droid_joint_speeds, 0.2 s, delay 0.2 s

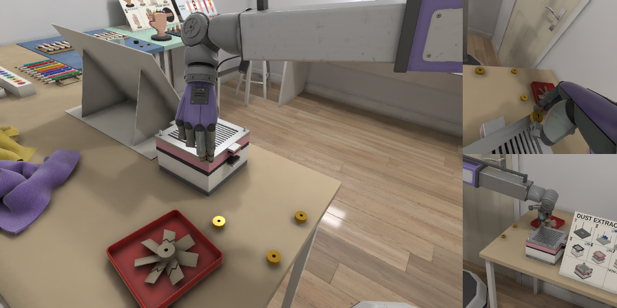R joints -3 81 220 32 -99 -118, 669 125 878, -1 -1 -100, -51 86 0, 17, tips 15 31 121, 23 64 123, 7 62 123, -8 30 73, -17 30 64. Torso joints 695. Base. Camera 391 517 1216, 40 -71 -58, -85 -52 5

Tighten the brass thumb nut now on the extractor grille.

[0.00, -0.08, -0.213, 0.02, 1.23, 1.52, 0.98, 0.005, 0.020, -0.010, 0.001, -0.006, -0.006, -0.001, -0.006, -0.005, 0.000, -0.003, -0.011, 0.000, 0.000, 0.000, 0.000, 0.000, 0.000, 0.00]
